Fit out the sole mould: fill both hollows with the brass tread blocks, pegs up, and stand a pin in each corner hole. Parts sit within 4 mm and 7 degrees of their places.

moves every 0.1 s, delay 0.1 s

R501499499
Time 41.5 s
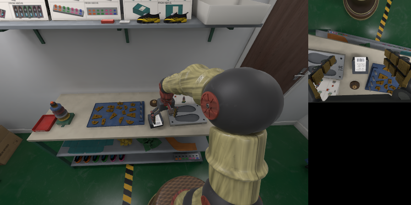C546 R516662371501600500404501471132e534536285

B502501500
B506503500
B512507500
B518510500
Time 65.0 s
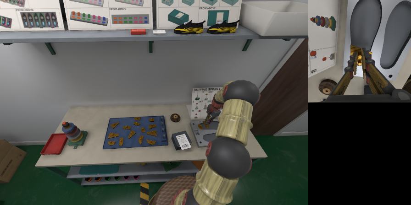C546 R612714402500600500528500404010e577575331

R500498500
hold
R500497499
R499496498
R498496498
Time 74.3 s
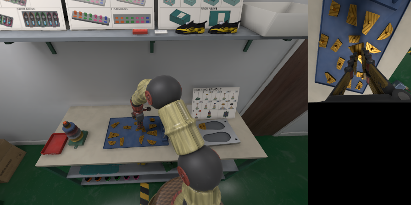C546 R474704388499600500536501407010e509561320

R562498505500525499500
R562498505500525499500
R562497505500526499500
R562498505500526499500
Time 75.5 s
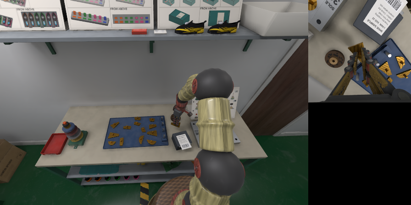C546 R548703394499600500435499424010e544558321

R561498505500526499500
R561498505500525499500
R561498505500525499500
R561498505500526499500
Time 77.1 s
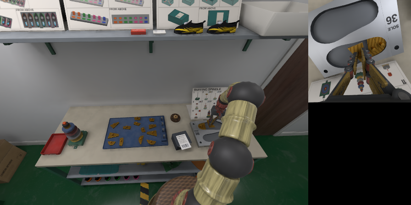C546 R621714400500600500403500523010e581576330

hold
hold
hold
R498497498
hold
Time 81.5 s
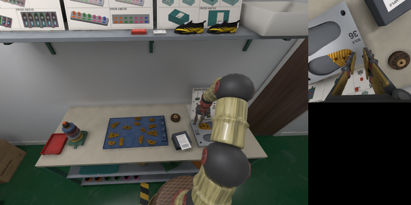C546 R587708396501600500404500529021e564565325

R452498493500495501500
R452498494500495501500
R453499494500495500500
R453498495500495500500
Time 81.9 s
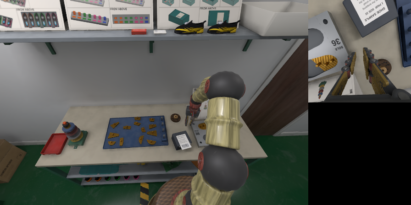C546 R567708395500600500403500522021e554562324

R452498493500495501500
R452498494500495501500
R452498493500495501500
R453499494500495501500
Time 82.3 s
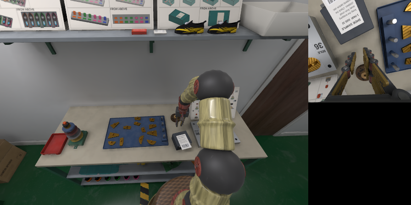C546 R548708393501600500401501515021e545560323

R453498494500495501500
R453498494500495501500
R452498494500496501500
R453500494500496501500
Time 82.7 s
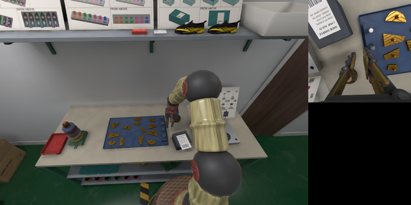C546 R529708391501600500400501508021e535559322

R453507495500496501500
R453515495500496501500
R454523494
R457526494500498501500
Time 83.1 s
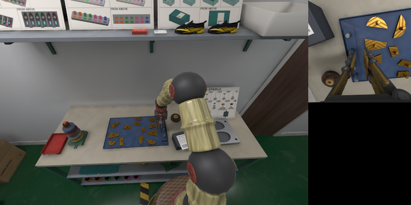C546 R509712389501600500400501503021e526561323

R466521495
R477511497
R490503498
hold
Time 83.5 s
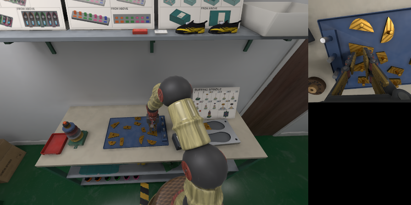C546 R497720387501600500400501502021e518567326

hold
hold
hold
hold
R501499500
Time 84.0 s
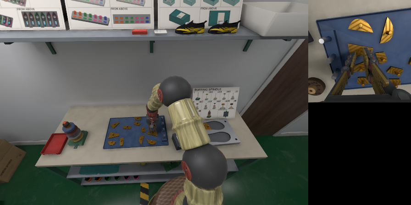C546 R496720388500600500400500502021e517567326

R502499500
R503499500
hold
hold
hold
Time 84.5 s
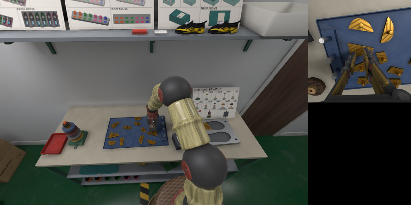C546 R497720388500600500400500502021e517567326

R501506499
R502514499
R502517498
R502513499500500500486
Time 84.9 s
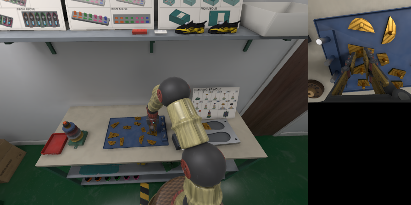C546 R497724388500600500400500502021e517569328

R501507499
R501503499
hold
hold
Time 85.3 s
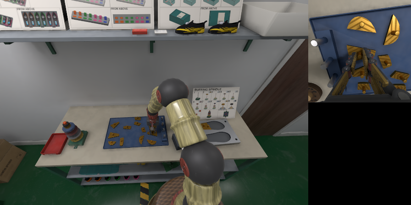C546 R497727388500600500400500502015e516572330

hold
R502497499
R502491499500500500497
R502482500500499500497
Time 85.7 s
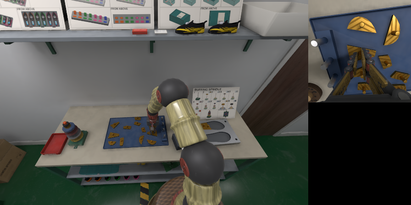C546 R497727387500600500400500502010e516572330

R506470501500497500497
R514462502500495500497
R527458503500491500497
R538459504500486501497
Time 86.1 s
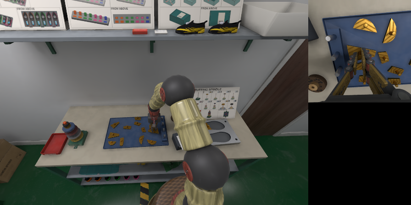C546 R501716388500600500400500497010e519566325

R544466506500484501497
R546474506500484500497
R546485506500484499500
R546493506500483499497
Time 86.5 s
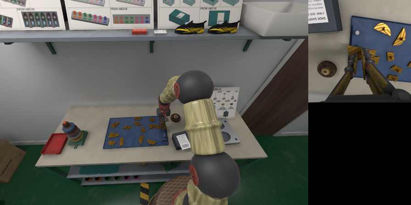C546 R518704390499600500403499475010e529558320

R546498505500483499497
R546498506501483499497
R546498505501484499497
R546498505500484499497
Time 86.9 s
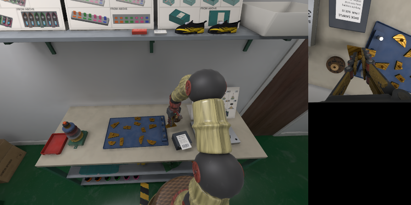C546 R536703392500600500412500453010e537557320

R546498505500484499497
R545498506500484500497
R545499505500484500497
R545498505501483499497
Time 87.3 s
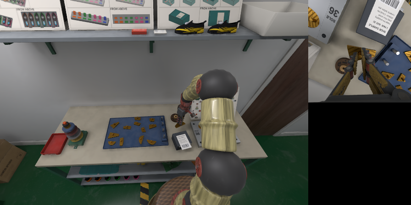C546 R555703395499600499425499434010e546558321

R545498505501483499497
R544497505501484499497
R544497506500484499497
R544497505500484499500
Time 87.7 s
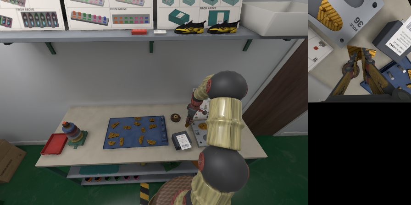C546 R573703397499600500442500418010e555561323

R545498505500484499500
R545498505501484499500
R544498505501484499500
R544497505501484499500
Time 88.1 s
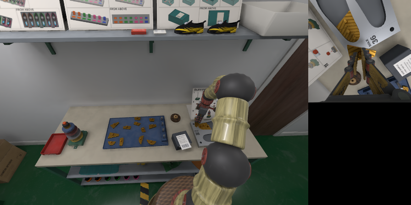C546 R592704400500600500463500407010e564564325

R544497505500484499500
R544500505500483500500
R545507505501483500500
R544515505501484499500
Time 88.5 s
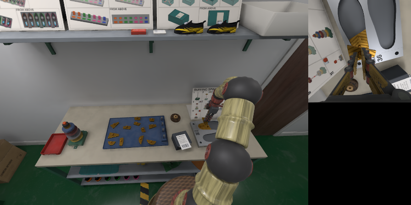C546 R610704402499600499486499401010e573569327

R540520504500484499500
R534520503500485499500
R524514502501488499500
R514506501501491499500
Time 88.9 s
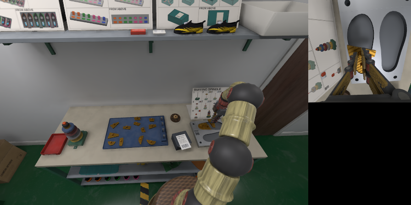C546 R626713404499600499507499400010e582579331

R505499500
hold
hold
hold
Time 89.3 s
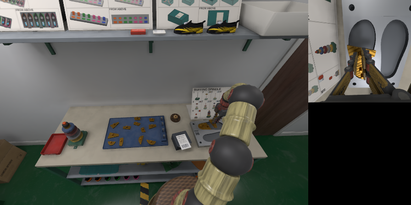C546 R628714404500600500513500401010e585581332

R500498499
Re502499505
R499497498
hold
hold
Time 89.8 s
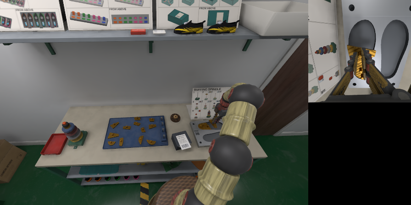C546 R628715404500600500513500401010e585581332

hold
R499502499
R498508499
R498511499
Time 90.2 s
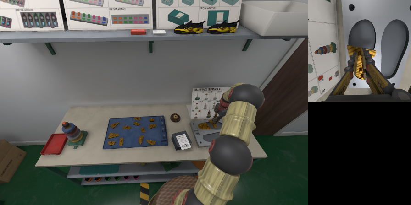C546 R628716404500600500513500401010e585581332

R499510499
R500508499501499500500
R499507498
R498506498
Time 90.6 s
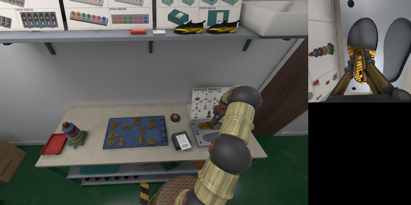C546 R628721404500600500514500401010e586584334

R497505499
R496502499
R494500499
R494498498
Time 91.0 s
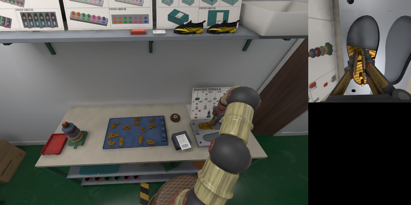C546 R627724404500600500514500401010e586585335

R494498498
R497498499
R498499499
hold
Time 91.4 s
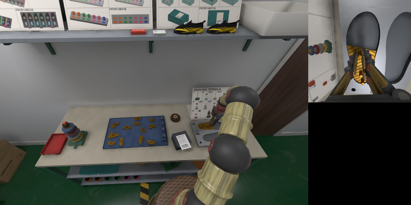C546 R625724404500600500514500401010e585585335

hold
R499499499500500500511
R499500499
hold
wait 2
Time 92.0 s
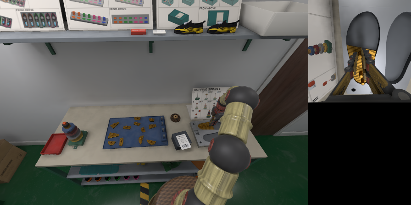C546 R625724404500600500514500401010e585585336

R499497499
R499490498
R499481498
R494470497
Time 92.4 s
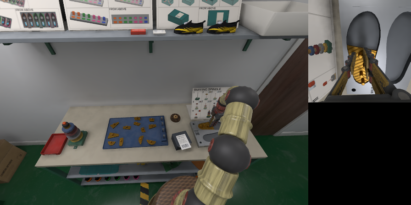C546 R625724404500600500514500401021e585585335

R487463496
R473465494
R461473491
R453486489
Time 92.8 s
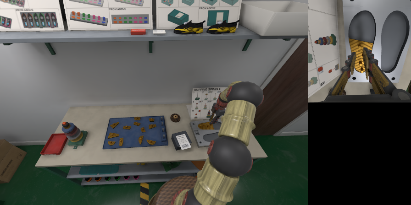C546 R620711403500600500514500401021e580575331

R452494489
R452499489
R452498489
R451498488
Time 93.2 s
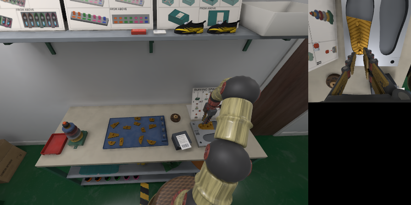C546 R601708400501600500514500401021e570568327

R451498488
R451499488
R452498489
R452498489
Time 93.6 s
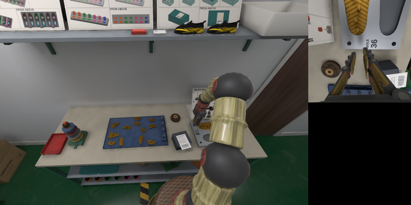C546 R581708395501600500514500401021e560563325

R452498489
R452498488
R452498489500499501500
R452498489
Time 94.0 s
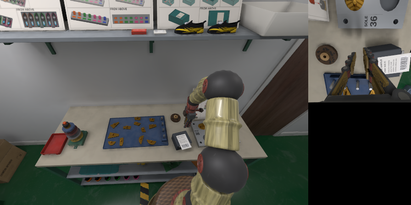C546 R562708392501600500514500401021e550560322

R451499489
R451498489
R452499489
R453498489
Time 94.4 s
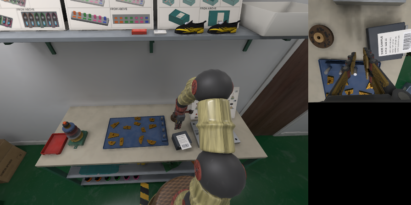C546 R542708388500600500515500401021e541558320

R452498489
R452498489
R452498489499499500500
R453498490
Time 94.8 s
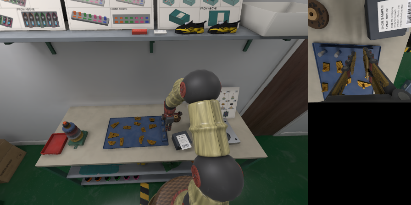C546 R523708384501600500515500401021e531557318

R453499490
R453499490
R453500489
R453506489
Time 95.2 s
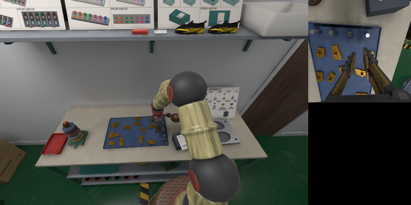C546 R503708380501600500515500401021e522557316

R453515490
R454523491
R456527491
R466522492
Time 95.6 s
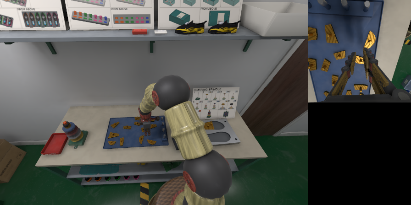C546 R484713376501600500515499401021e511561318

R477513494
R489503498
hold
hold
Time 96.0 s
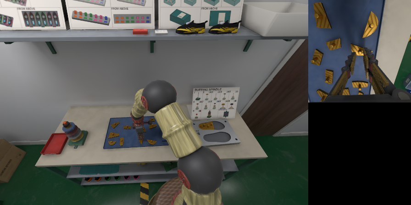C546 R473720373501600500516499401021e504566319

R502499499
hold
hold
Re498499505
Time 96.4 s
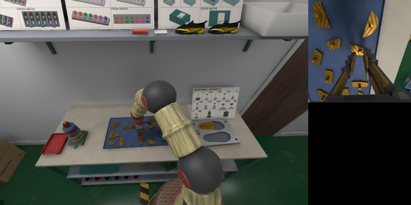C546 R473720373501600500516500401021e504566319

R502498500
hold
hold
hold
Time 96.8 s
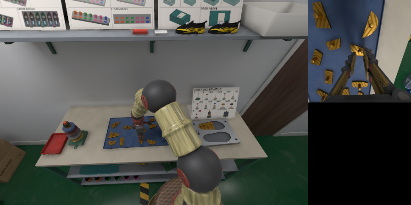C546 R473720374501600500516499401021e504566320

R501506499
R501514499
R502517499
R501513499501500501486
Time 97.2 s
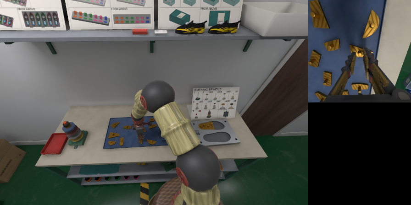C546 R473724374501600500516500401021e503568321

R502507498
R501502498
hold
R501498500
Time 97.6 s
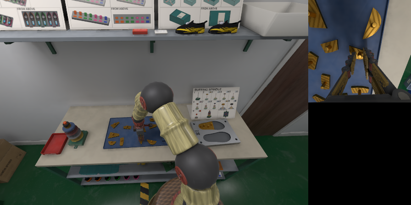C546 R473727373500600500516500401018e502570323

hold
R501497500
R501487499
R504475500500501500497
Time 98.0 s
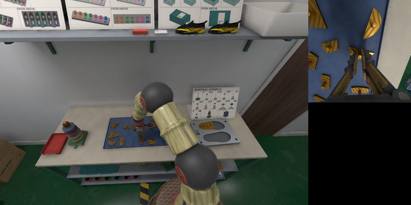C546 R473727373500600500516500401010e502570323

R517461503500505500497
R532454505500511500497
R548453508500519500497
R558459510499524500500
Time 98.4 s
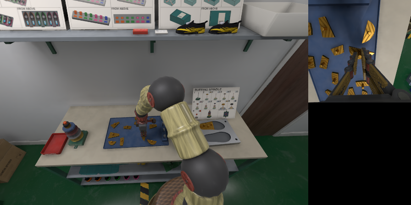C546 R481712375500600501505501400010e509561317

R563474511499527500497
R564488511499527499497
R564497510499528499497
R563499510500528499497
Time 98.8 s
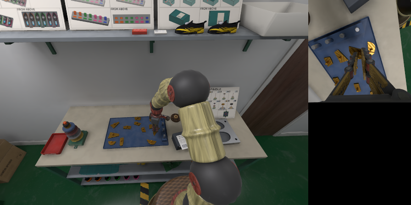C546 R506703380499600500469500405010e523554313

R564499510500528499497
R564499510500527499497
R564498511500527499497
R564499510500528499497
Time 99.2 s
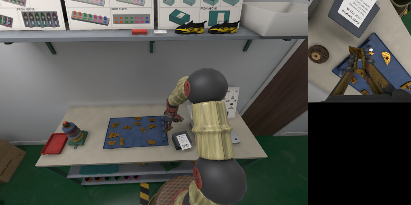C546 R531703384499600500435499424010e535554315

R564499510500528499497
R563499510500527499497
R563498511500527498497
R563499511500528498497
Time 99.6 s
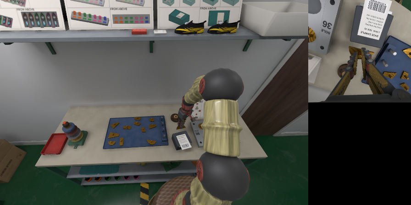C546 R556703388499600500412499453010e547555317

R563499511500528499500
R563499511500527499497
R563498510500527499497
R562498510500528499497
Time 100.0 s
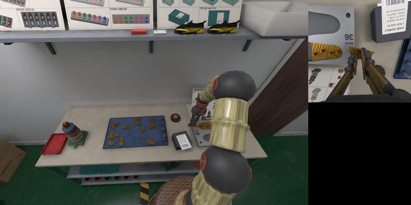C546 R582703392499600500401499490010e559559321

R562498510500528499497
R563499511500527499497
R563499511500527499497
R562499511500527499497
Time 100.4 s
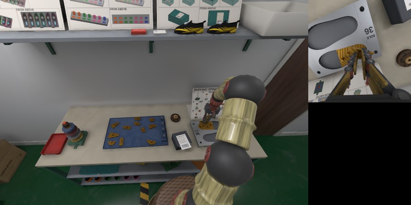C546 R607703397499600499404499528010e571565324

R562502510500527499497
R562506510501527498497
R559517509501527498497
R553524509500526499497
